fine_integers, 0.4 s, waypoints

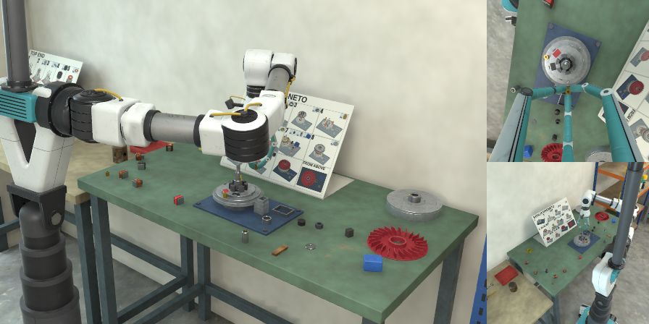R 430 -430 141, 0 1 -100, 94 -33 -1, 8, tips 0 -9 199, 9 6 199, -9 6 199. Base. Camera -922 -1222 791, 79 49 -38, 53 -85 1
42987,-42996,14080,-25534,-18173,-8,773,0,-944,19879,885,560,19926,-929,566,19878,0,0,0

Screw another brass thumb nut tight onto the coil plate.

43134,-43734,7958,-24569,-19584,-29,0,0,-338,19695,-74,115,19535,-191,174,19653,2,2,0
